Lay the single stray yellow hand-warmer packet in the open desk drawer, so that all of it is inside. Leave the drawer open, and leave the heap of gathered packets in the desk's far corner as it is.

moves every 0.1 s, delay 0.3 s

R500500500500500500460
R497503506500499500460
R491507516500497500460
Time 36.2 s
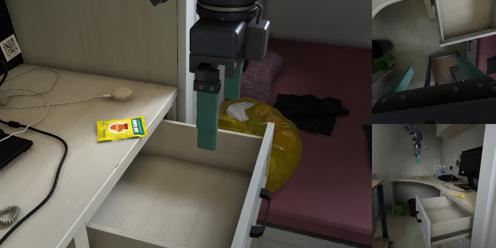C532 R515563358500600500531500595110e610422359

R483514531500495500460
R475520546500493500470
R470525557500491500500
R466528563500490500500
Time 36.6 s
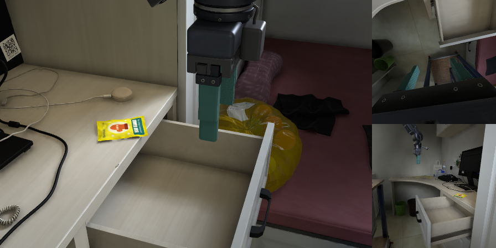C532 R514564360500600500529500596070e609422360

R465530566500490500500
R464530567500490500500
R465530567500490500500
R465529567500489500500
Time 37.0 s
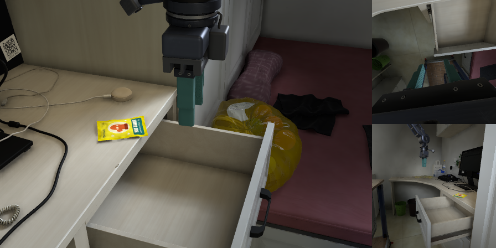C532 R505572376500600500520500598048e598426365

R465530567500489501500
R465530566500489501500
R465531566501490501500
R465531566501490500500
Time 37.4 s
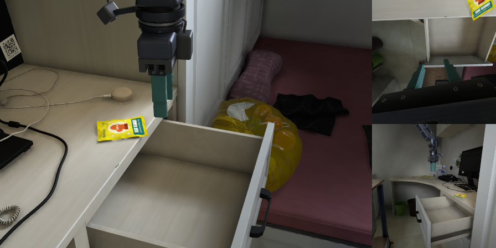C532 R494581396501600499510500600048e584434374

R465532566501490500500
R465534566500490500500
R466536564500490501500
R467539563500490501500
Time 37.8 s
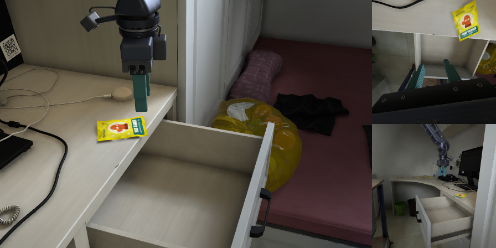C532 R484590416500600500499500600048e571444386

R470541557500490501500
R474543549500490500500
R481539536500492500500
R488529522
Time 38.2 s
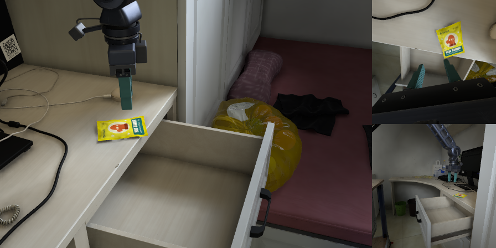C532 R473601436500600500488500599048e561456400

R494518511
R498508504501499501500
hold
R500501500
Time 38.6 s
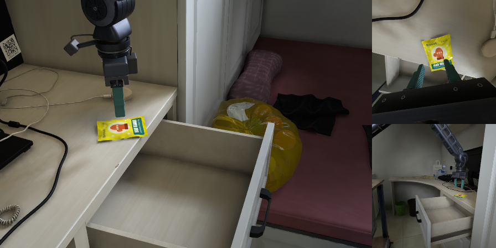C532 R468612447501600499480501598048e553469410

hold
hold
R500506502
R500514505500499500500
R500525508
